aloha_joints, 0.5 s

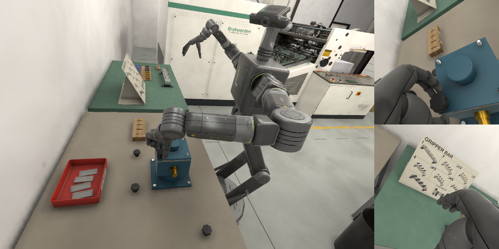R joints 124 91 -87 125 -90 91 -146, 331 -384 366, 0 0 -100, 100 0 0, 96, tips 15 -12 123, 21 106 124, 4 106 125, -13 107 122, -28 104 102. L joints 105 80 -111 86 125 -66 -65, 419 440 180, -1 1 -100, -48 88 1, 37, tips 14 -21 124, 23 -73 126, 6 -72 125, -10 -40 63, -22 -40 57. Torso joints 392. Base. Camera 373 945 641, -5 -84 -54, -99 -2 13
[1.840, 1.404, -1.941, 1.503, 2.190, -1.150, -1.130, 0.38, 0.014, -0.021, 0.124, 0.023, -0.073, 0.126, 0.006, -0.072, 0.125, -0.010, -0.040, 0.063, -0.022, -0.040, 0.057, 2.172, 1.595, -1.516, 2.185, -1.564, 1.580, -2.553, 1.00, 0.015, -0.012, 0.123, 0.021, 0.106, 0.124, 0.004, 0.106, 0.125, -0.013, 0.107, 0.122, -0.028, 0.104, 0.102, 0.392, 0.000, 0.000, 0.000]

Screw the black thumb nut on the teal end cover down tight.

[1.844, 1.578, -1.897, 1.899, 1.466, -0.882, 0.145, 0.39, 0.015, -0.020, 0.124, 0.023, -0.073, 0.126, 0.006, -0.072, 0.125, -0.010, -0.040, 0.065, -0.021, -0.040, 0.059, 2.172, 1.595, -1.516, 2.185, -1.564, 1.580, -2.553, 1.00, 0.015, -0.012, 0.123, 0.021, 0.106, 0.124, 0.004, 0.106, 0.125, -0.013, 0.107, 0.122, -0.028, 0.104, 0.102, 0.392, 0.000, 0.000, 0.000]
